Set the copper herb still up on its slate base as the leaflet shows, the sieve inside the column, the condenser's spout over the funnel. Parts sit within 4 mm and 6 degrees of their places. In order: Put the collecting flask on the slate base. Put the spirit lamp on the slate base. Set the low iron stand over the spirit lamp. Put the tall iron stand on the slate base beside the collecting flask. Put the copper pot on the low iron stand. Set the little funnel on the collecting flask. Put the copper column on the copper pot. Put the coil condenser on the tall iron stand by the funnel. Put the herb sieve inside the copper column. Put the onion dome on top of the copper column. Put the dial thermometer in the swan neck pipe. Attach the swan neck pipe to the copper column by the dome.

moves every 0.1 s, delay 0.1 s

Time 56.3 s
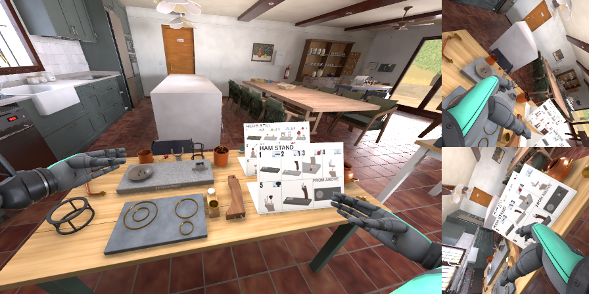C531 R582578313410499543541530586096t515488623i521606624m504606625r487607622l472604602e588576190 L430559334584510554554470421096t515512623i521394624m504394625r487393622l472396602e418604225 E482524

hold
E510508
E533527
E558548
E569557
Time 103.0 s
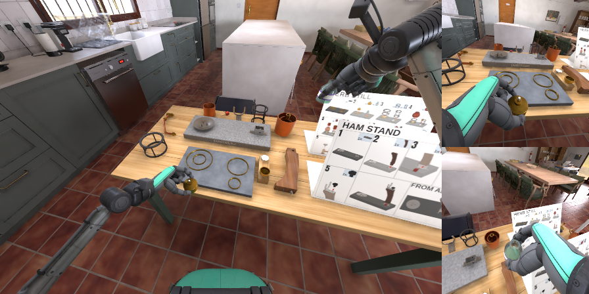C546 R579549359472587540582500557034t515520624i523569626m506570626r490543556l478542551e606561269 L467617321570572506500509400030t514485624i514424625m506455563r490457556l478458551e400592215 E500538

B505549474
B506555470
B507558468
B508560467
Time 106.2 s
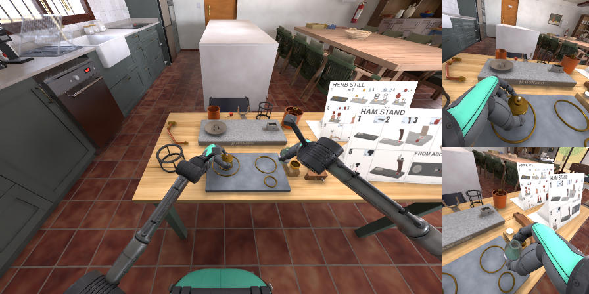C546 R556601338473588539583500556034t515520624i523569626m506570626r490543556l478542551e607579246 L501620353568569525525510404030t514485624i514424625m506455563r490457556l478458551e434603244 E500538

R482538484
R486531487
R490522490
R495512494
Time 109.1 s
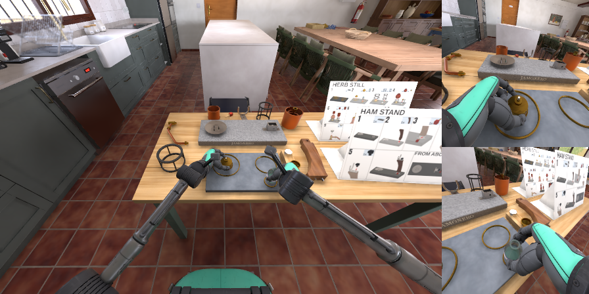C546 R548618331474589538583500556034t515520624i523569626m506570626r490543556l478542551e603585240 L501626353568569525526510404030t515484624i514424625m506455563r490457556l478458551e431603244 E500538

Lt500480497
hold
hold
hold
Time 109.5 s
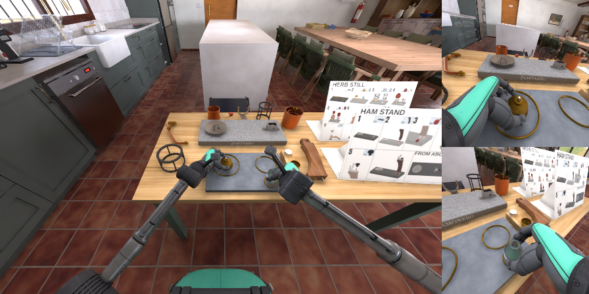C546 R548618331474589538583500556034t515520624i523569626m506570625r490543556l478542551e602585240 L501626353568569525526509404030t514485624i514424625m506455563r490457556l478458551e431603244 E500538

L500499499
Lt501486498i502514498
Lt500497500i500503500
Lt500501500i500499500
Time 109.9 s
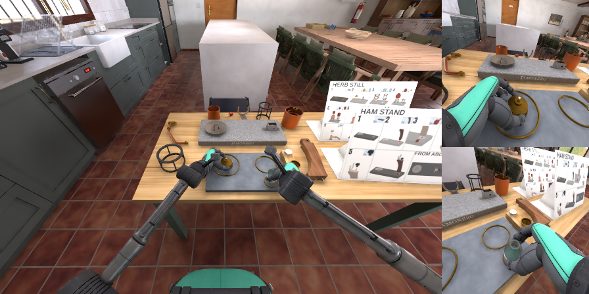C546 R548618331474589538583500556034t515520624i523569626m506570625r490543556l478542551e603585240 L501626353568569525526510404030t514485624i515424625m506455563r490457556l478458551e431603244 E500538

Lt500502500i500499500
Lt500502500i500498500
Lt500502500i500498500
Lt501506500i500493500m500501503r500501502l500501501
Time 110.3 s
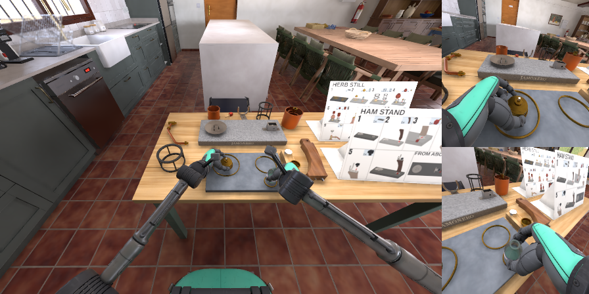C546 R548618331474589538583500556034t515520624i523569626m506570625r490543556l478542551e603585240 L501626353568569525526510404034t513487624i514422625m506455563r490457556l478458551e431603244 E500538

Lt501508500i500491500m500501506r500500504l501502505
Li501492500m500500507r500501505l500501503
Lt501503500m500500506r500503505l501502505
Lm500500506r500503504l501501504
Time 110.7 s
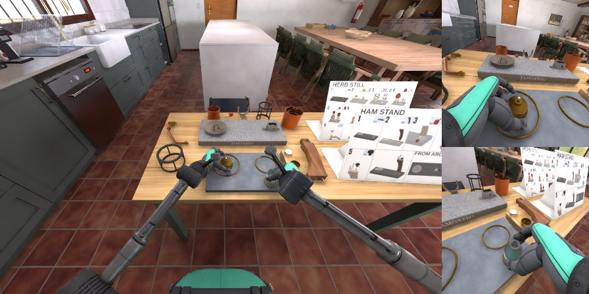C546 R548618331474589538583500556034t515520624i523569626m506570625r490543556l478542551e602585240 L501626353568569525526510404045t514494625i514413625m506456568r490457560l478460554e431603244 E500538

Lr500502503
Lr500500502
Lr500500502l500500502
hold
Lr500500502
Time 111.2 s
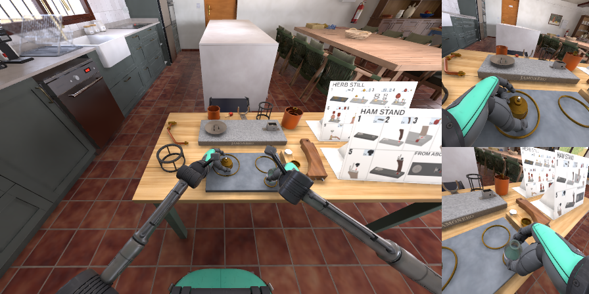C546 R548618331474589538583500556034t515520624i523569626m506570625r490543556l478542551e602585240 L501626353568569525526510404046t515495625i515412625m506456574r490460565l479461559e431603244 E500538

hold
L500496500
L500483500
L500472500
L500471500
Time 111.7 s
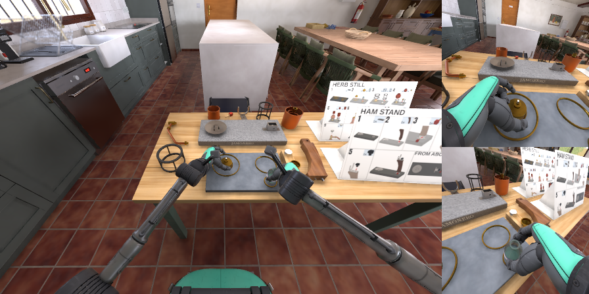C546 R548618331474589538583500556034t515520624i523569626m506570625r490543556l478542551e603585240 L501621353568569525526510404046t515495625i515412625m506456574r490460566l479461560e431603244 E500538

L500478500
L500488500
hold
hold
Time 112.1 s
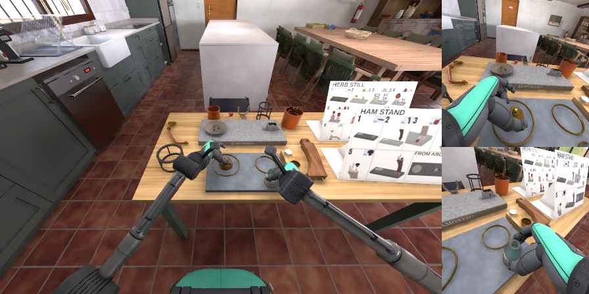C546 R548618331474589538583500556034t515520624i523569626m506570625r490543556l478542551e602585240 L501614353568569525526510404046t515495625i515412625m506456574r490460566l479461560e431602246 E500538

hold
R500501500
R501503501
R501504502500500499500
R500505501
R500505500
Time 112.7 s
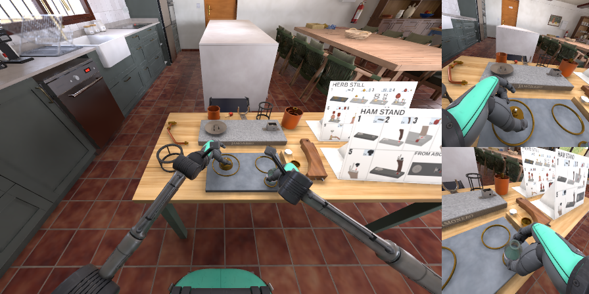C546 R549619331474589538583500556034t515520624i523569626m506570625r490543556l478542551e602586240 L501614353568569525526510404046t515495625i515412625m506456574r490460566l479461560e431602246 E500538

R500505500
R500505500 L500499500
R500506499
R500505499
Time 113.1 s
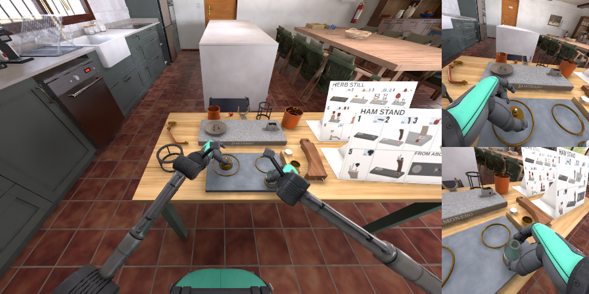C546 R549622331475589538583499556034t515520624i523569626m506570625r490543556l478542551e602586240 L501614353568569525526510404046t515495625i515412625m506456574r490460566l479461560e431602246 E500538

R500504500
R500503500
R500503500
R499503500
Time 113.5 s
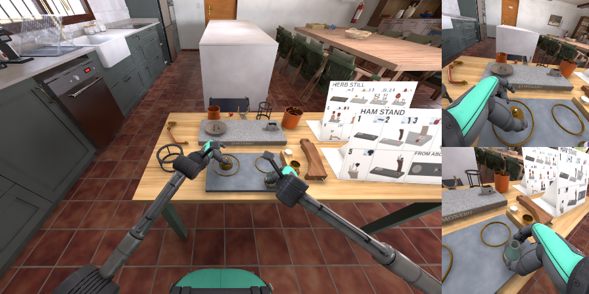C546 R549624331475589538583499556034t515520624i523569626m506570625r490543556l478542551e602586239 L501613353568569525526510404046t515495625i515412625m506456574r490460566l479461560e431602246 E500538

R499503500
R500500500
R500499500
hold
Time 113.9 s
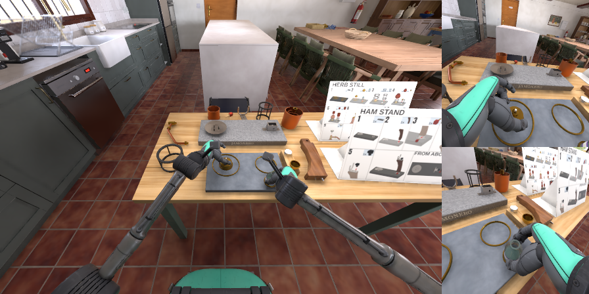C546 R549625332475589539583499556034t515520624i523569626m506570625r490543556l478542551e601587239 L501613353568569525526510404046t515495625i515412625m506456574r490460566l479461560e431602246 E500538

hold
hold
hold
Rt501517497i499492498m500492497
Rt500507499i500496499m500496499
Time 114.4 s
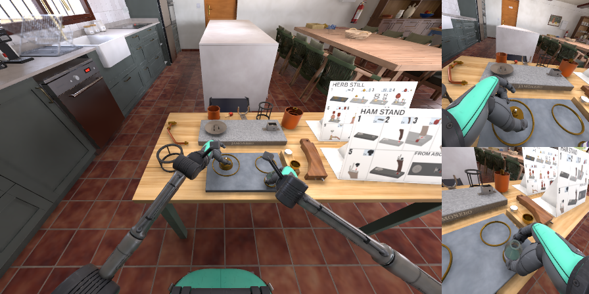C546 R549624331475589538583499556034t515520624i523569626m506570625r490543556l478542551e601587239 L501613353568569525526510404046t515495625i515412625m506456574r490460566l479461560e431602246 E500538

Rt500499500i500501500m500501500
Rt500499500
Rt500499500i500502500m500502500
Rt500498500i500502500m500502500
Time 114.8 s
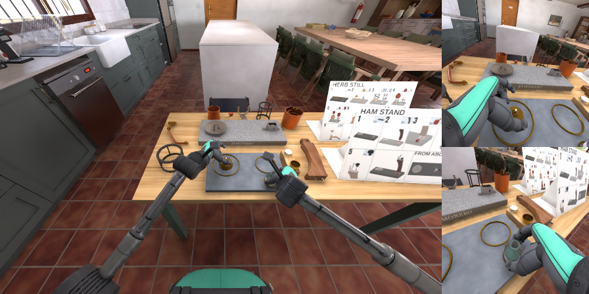C546 R549624331475589538583499556037t515518625i524571626m507571626r490543556l478542551e601587239 L501613353568569525526510404046t515495625i515412625m506456574r490460566l479461560e431602246 E500538

Rt500496500i500504500m500504500
Rt500492500i500510500m500510500r500498504l500499504
Rt500491500i500512500m500511500r500499503l500499503
Rt500495500r500498507l501498506
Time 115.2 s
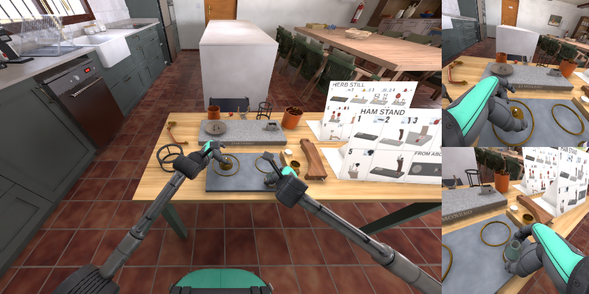C546 R549624331475589538583499556050t515513625i524578626m507578626r490542558l478541553e601587239 L501613353568569525526510404046t515495625i515412625m506456574r490460566l479461560e431602246 E500538

Rr500499504l501500503
Rr500500504l500500503
Rr500500502l500500502
R500489500r500500502
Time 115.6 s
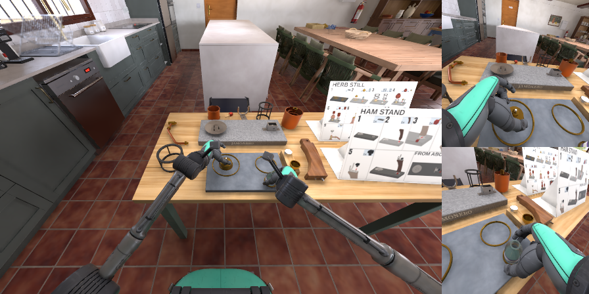C546 R549624331475589538583499556060t515509625i524584626m507584626r490541563l478540557e601587239 L501613353568569525526510404046t515495625i515412625m506456574r490460566l479461560e431602246 E500538

R500474500r500500502
R500467500r500500502l501500501
R499471500r500499501
R500481500r500499501
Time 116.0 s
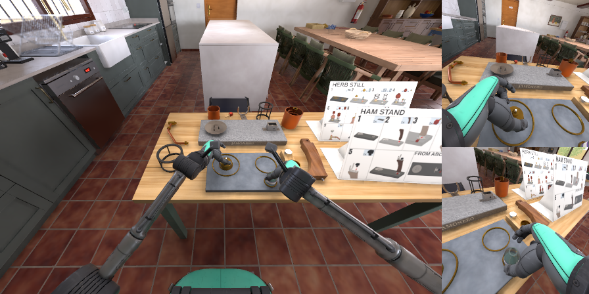C546 R549614331475589538583499556060t515509625i524584626m507584626r490541565l478540559e602586241 L501613353568569525526510404046t515495625i515412625m506456574r490460566l479461560e431602246 E500538

R500492500l500499501
hold
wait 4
Rt501497500i499504500m499493498
Rt500490500i496512500m498474485
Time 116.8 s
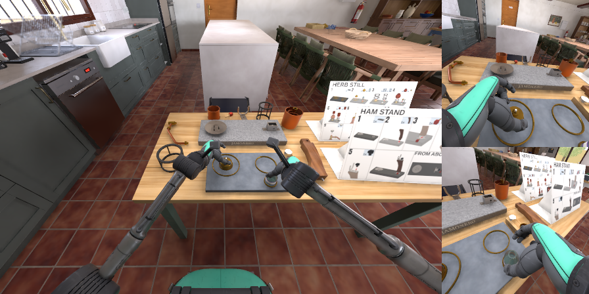C546 R549611331475589538583499556060t515509625i524584626m507584626r490540566l478539560e602585242 L501613353568569525526510404046t515495625i515412625m506456574r490460566l479461560e431602246 E500538

Rt500483499i494517499m499464467
Rt500482498i494515498m500471459
Ri495510498m501485465
hold
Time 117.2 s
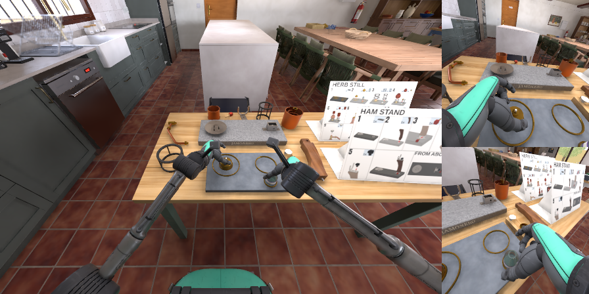C546 R549611331475589538583499556066t515494624i518601625m505548594r490540566l478539560e602585242 L501613353568569525526510404046t515495625i515412625m506456574r490460566l479461560e431602246 E500538

Rm501499492
hold
hold
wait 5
R495485501500496501500t500503501i500496501e503495506 L486499505499502501500t500499500i500503500
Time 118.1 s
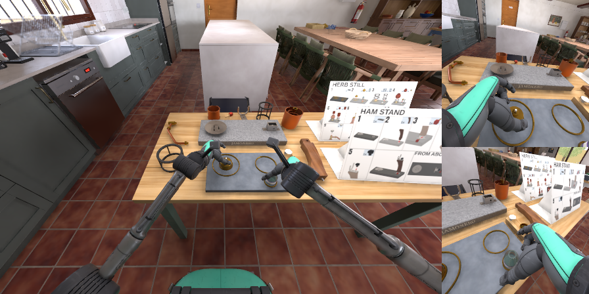C546 R549611331475589538583499556072t515488623i515606624m506544575r490540566l478539560e602585242 L501613353568569525526510404046t515495625i515412625m506456574r490460566l479461560e431602246 E500538

R488472503500492501500t500506502i500494502e502494512 L471498510498504503500t500498500
R472474506501490501500e492501519 L458496514498505504500t500491500i500510500m500500499r500499498l500500498
R457486508501488501500t500506501i500494501 L453496516497506504500t500497500i500504500m500500501r500499500l501500500
R449496509500487502500i500496501 L451496517497506505500t500497500i500504500
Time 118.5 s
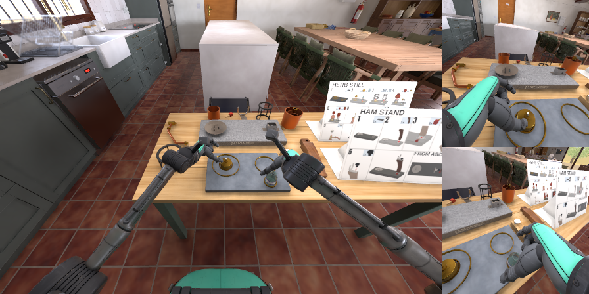C546 R543603333470588536577500564065t515493624i515601625m506544575r490540566l478539560e601585247 L490613357567572521521508403041t515492625i515416625m506456574r490460566l479461559e421599250 E500538

R448501509500487502500t500507501i500492501m500500498r500500498l501501498 L450496518497506505500t500497500i500504500m500500501r500500501l500500501
R448503509501487502500t500502500i500497500m500499500r501500500l501500500 L451496517497506505500t500497500
R448503509501487502500t500503499r500500501e473506520 L451496517497506505500t500497500i500505500
R448503509501487502500t500501499i500500499m500500501r500500501l500500501e473504521 L451496517497506505500t500496500
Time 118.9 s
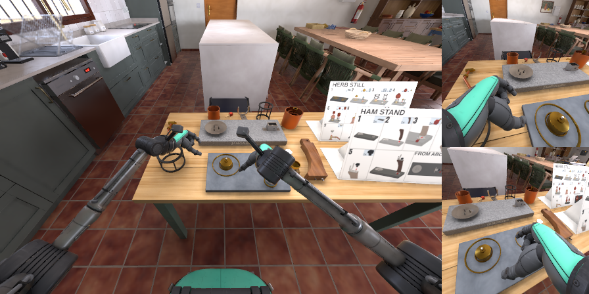C546 R520603336462587530563501577054t515499625i515593626m506544574r490540565l479539559e589590256 L469611363563577511512505401033t515488625i515422625m506456575r490460566l479461560e408590256 E500538

R448503509501488502500t500504499i500498499e472503519 L451495517497506504500t500496500i500505500
R447504508501488502500t500505500i500497500e471503518 L455496516497506504500t501496500
R447503509501487502500t500506500i500495500 L460496514498505504500t500496500i499504500
R448504509501487502500t500506500i500495500 L469498511498504504500t500495500i500503500
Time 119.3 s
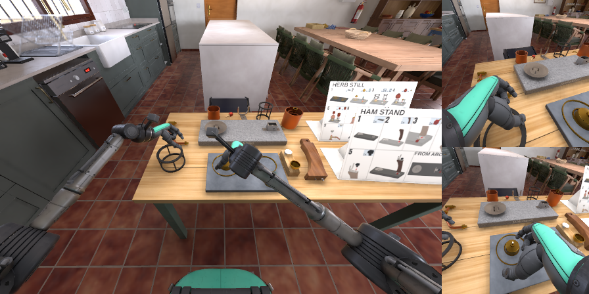C546 R498604340455586523548502588050t515503624i515592625m506544575r490540566l479539560e576591264 L449609370559581503502501400027t515484625i515427625m506456575r490460566l478461560e401581262 E500538

R448503509501487502500t500505500i500493500 L477497508498503503500t500495500i500502500
R448504509501487502500t500505500e470495516 L488499504t500498500i500502500
R448504509501488502500t500505500i500495500e470492516 Lt501493499i501508499m500500498r500500498l501500499
R448503509501488502500t500504500i500496500 Lt500498500i500501500m500500499r500501500l501500500
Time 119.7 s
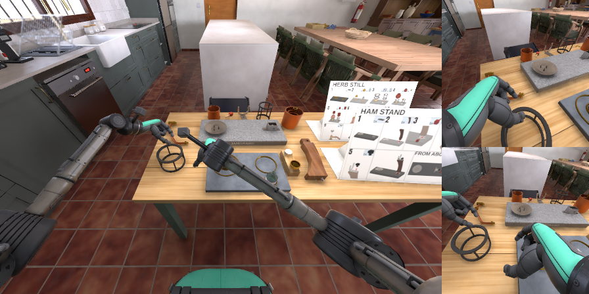C546 R475606343450585514530502595040t515509624i516584626m506544575r490540566l479539560e563590271 L439608373556583498498499400021t515479625i515429625m506457574r490460566l478461560e401578266 E500538

R448503509501488502500t500506500i500493500 L500499500i500499500m500500501r500501500
R452503509501488502500t500503500i500495500 Lm500500501r500500501
R456503508501489502500t500506500i500493500e474484514
R465503506501492502500t500508500i499495500e483481516
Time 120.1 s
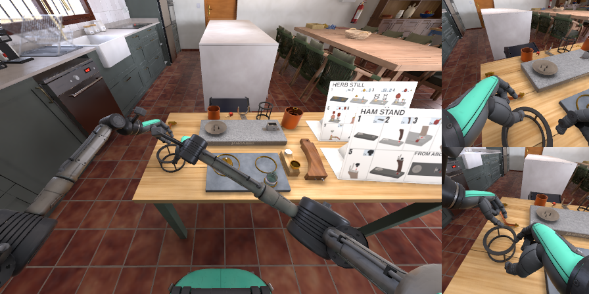C546 R453607347446584506513501599031t515515624i516578626m506544575r490540566l479539560e548586277 L439608373556583498498499400018t515476625i515431625m506457574r490460566l479461560e401578266 E500538

R475502505500494502500t500503500i499495500e489482514
R488501503t500503500i500496500e495490508
R497500501t500500499
Rt500506499i501493498m500500499r500500499l500500499
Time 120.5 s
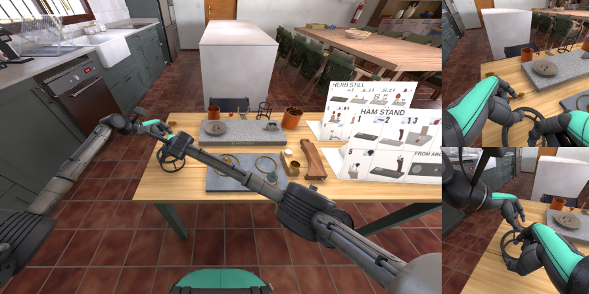C546 R441608348445583501503501600023t515520624i515572626m506544575r490540566l479539560e542579283 L438608373556583498498499400018t515477625i515430625m506456574r490460566l479461560e401578266 E500538

Rt500501500i500499500m499500500r500500499l501500500
Rt500502500i500497499l501500500
Rt500507499i500493499m500500498r500500498l500500499
Rt500500501i499500500m501500500r500500501l500500501
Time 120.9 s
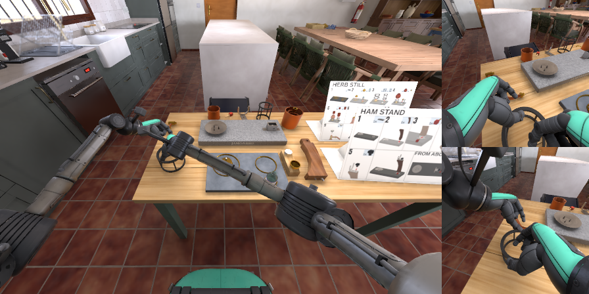C546 R441608348444583501503501600018t515523624i516568625m506544574r490540565l479539559e542579283 L439608373556583498498499400018t515477625i515430625m506456574r490460566l479461560e401578266 E500538

Rt500499501i499504501r500500501l500500501
Rm500500501l500500501
hold
Ri500501500
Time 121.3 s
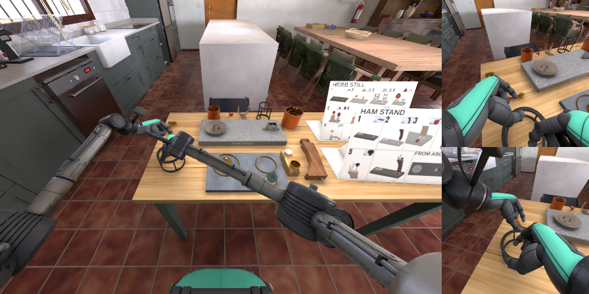C546 R441608348444583501503501600018t515523625i515570625m506544574r490540566l479539560e542579283 L438608373556583498498499400018t515477625i515430625m506456574r490460566l479461560e401578266 E500538

hold
R501507499e503499502 L501506499
R502519498501500500500e506498503 L501517498501500500500
R502525498e505501500 L501522498
R501522498 L500520499
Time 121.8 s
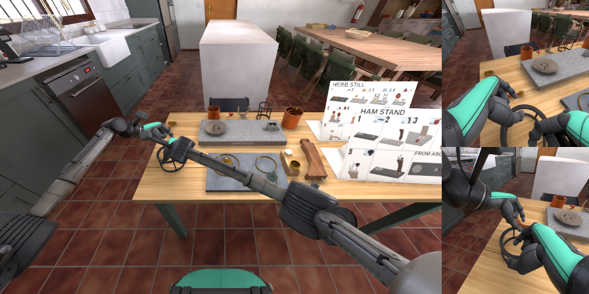C546 R442614348444583502504500600019t515523625i515570625m506544574r490540566l479539560e544579283 L439613373556583498498500400018t515477625i515430625m506456574r490460566l479461560e401579266 E500538

R500515499500500499500 L501513499
R500506499 L501506500
L500501500
R500500500
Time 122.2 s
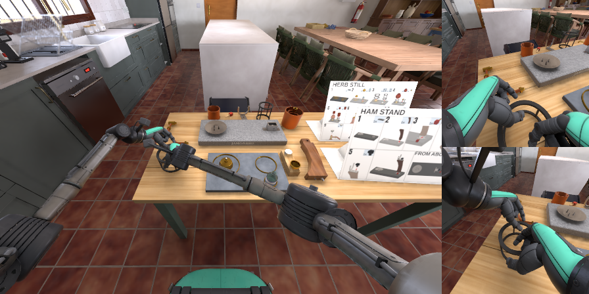C546 R442619348445584502503500600019t515523625i515570625m506544574r490540566l479539560e544580282 L439618373556583499498500400018t515477625i515430625m506456574r490460566l479461560e402580265 E500538

hold
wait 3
R500499499
hold
R500499500
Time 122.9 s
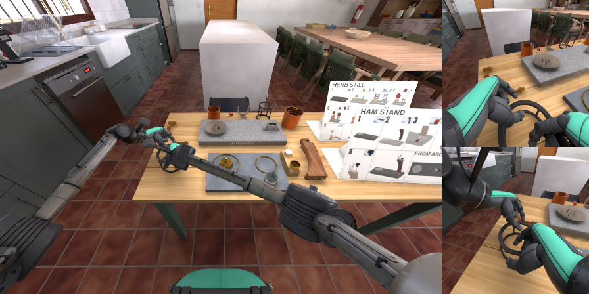C546 R442619348445584502503500600019t515523625i515570625m506544574r490540566l479539560e543580282 L439618373556583499498500400018t515477625i515430625m506456574r490460566l479461560e402580265 E500538

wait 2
Rt500504500i500497500 Lt500496500i500502500
Rt500506500i500495500 Lt500494500i500504500
Ri500495500 Lt500494500i500504500
Rt500505500i500495500 Lt500495500i500505500
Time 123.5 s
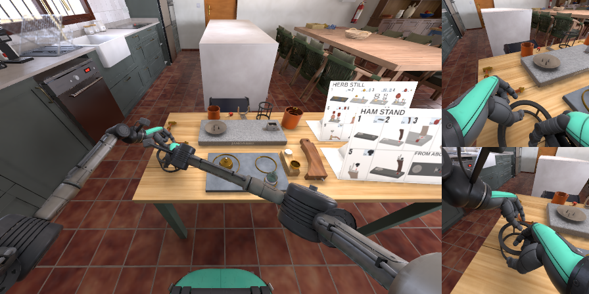C546 R442619348445584502503500600014t515526625i515568625m506544574r490540566l479539560e543580282 L439618373556583499498500400014t515474625i516432625m506457574r490460566l479461560e402580265 E500538

Rt500504500i500495500 Lt500495500i500505500
Rt500504500i501495500 Lt500495500i500505500
Rt500505500i501494500 Lt499495500i500505500
Rt500505500i501494500 Lt499495500i500505500
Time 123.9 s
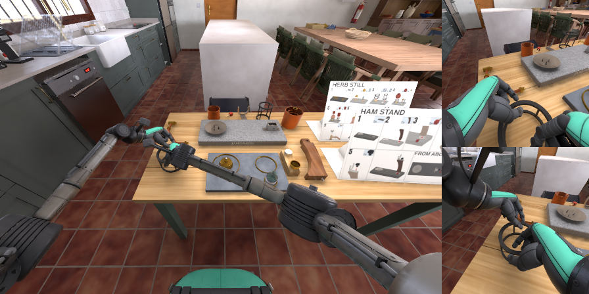C546 R442619348445584502503500600006t515532625i515562626m506544574r490540566l479539560e543580282 L439618373556583499498500400005t515467625i516438625m506457574r490460566l479461560e402580265 E500538

Rt500500499i500495500 Lt500495500i501505500
Ri500494500 Lt500495500i500505500
Rt500499500i501494500 Lt500497499i500503499
Rt500501500i501496499 Lt501491496i501510496m500500498r500500498l500500498
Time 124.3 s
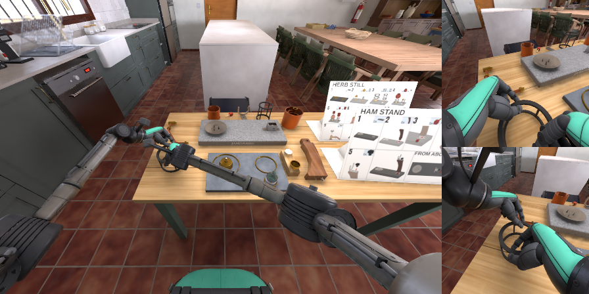C546 R442619348445584502503500600002t515533624i516556626m506544574r490540566l479539560e543580282 L439618373556583499498500400000t515463625i516442626m506457574r490460566l479461560e402580265 E500538

Rt500508498i501493496m500500499r500500499l500500499 Lt502484494i503515494m500500497r500500497l500500497
Rt501515495i502487494m500500497r500500497l501500497 Lt502482493i503517493m500500497
Rt502518494i503484493 Lm500500497r500500497l501500497
Rm500500497r500500497 Lm500500497r500500497
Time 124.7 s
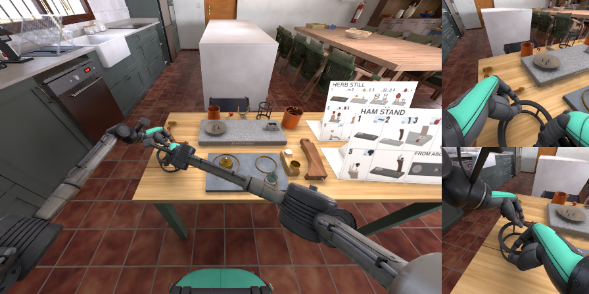C546 R442619348445584502503500600000t515534624i516554625m506544573r490540565l479539559e543580282 L439618373556583499498500400000t515462624i516443625m506456572r490460564l479461557e402580265 E500538

Rt501516495m500500497r500500497l501500497 Lm500500497l501499498
Rm500500497 Lm500500497r500500497l500500498
Rm500500497r500500497
Rm500500497r500500497l500500498 Lm500500497r500499497l500500498
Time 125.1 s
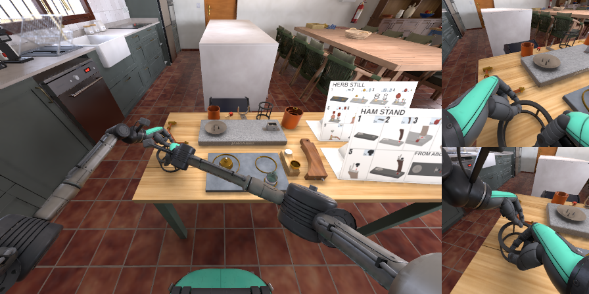C546 R442619348445584502504500600000t516535624i519554625m506544568r490540561l479539555e543580282 L439618373556583499498500400000t515462624i516443625m507456568r490460560l479460554e402580265 E500538

hold
Rt501516494m500500497r500501497l500501498 L501499499
L501498499m500500497r500499498l500499499
hold
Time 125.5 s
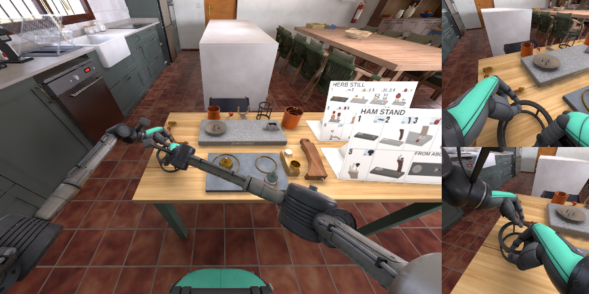C546 R442619348445584502504500600000t516535624i519553625m506544565r491540558l479540553e543580282 L439618373556583499498500400000t514462624i516443625m507456565r490459558l479460553e402580265 E500538

Rm500501498r499501499l500501499
Lm500499499r499499499l500499499
hold
R502492499500499500500t501516495r500502499l500501499 L501492499
R505478499500498500500 L503478499500499500500
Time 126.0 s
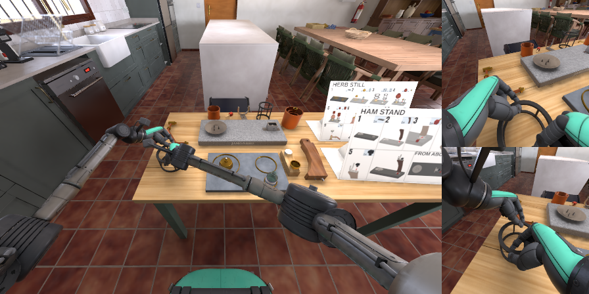C546 R442619348445584502503500600000t516535624i519554625m506545563r490541557l479541551e543580282 L439617373556583499498500400000t514462624i516443625m507455563r490458556l478459551e402580265 E500538

R514471499501497501500 L511470498500497500500
R528474497500496500500 L524473497500496499500
R539481496500495500500e541497503 L534480495500495500500
R543485496500494500500e545496500 L539484495500495500500
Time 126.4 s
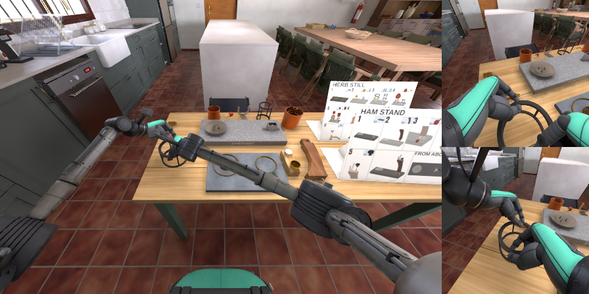C546 R450608347445583500499500600000t516535624i519554625m506545563r490543556l478542551e551579284 L446607372556583501503499400000t514462624i516443625m507455563r490458556l478458551e401579265 E500538

R544488496499494500500e544496497 L539486494500495500500
R543488496499495500500t502516494e543495495 L539486494500496499500
R543488496500495500500e542493493 L539486494500496499500
R544487496500494500500e541490491 L540486494501495500500
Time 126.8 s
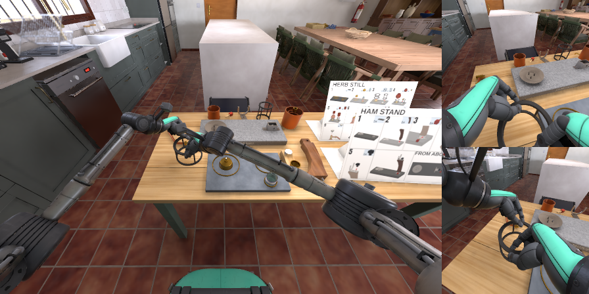C546 R468603345445583496492500600000t517535624i519553625m506545563r490543556l478542551e569577283 L462601370556583505510499400000t514462624i516443625m507455563r490458556l478458551e405581266 E500538

R544487496499494500500e540488489 L539486494500495500500
R544488495499495500500e539487488 L539487494500496500500
R544488496500495500500 L539487494500496500500
R544488496500494500500 L539487494500495500500
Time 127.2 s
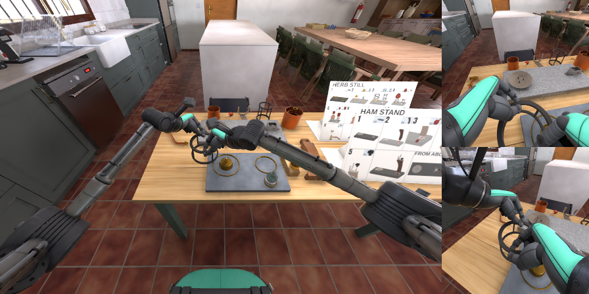C546 R487598343446583492485500599000t517535624i519554625m506545563r490543556l478542551e586573279 L479597368555583509517499401000t514462624i516443625m507455563r490458556l478458551e412583269 E500538

R543491496499494500500 L538488494500495500500t504483494r500499500
R541496496499495500500 L537494494500495500500
R533504497499496500500 L529503495500496500500
R519514498500496500500 L516513497500497500500
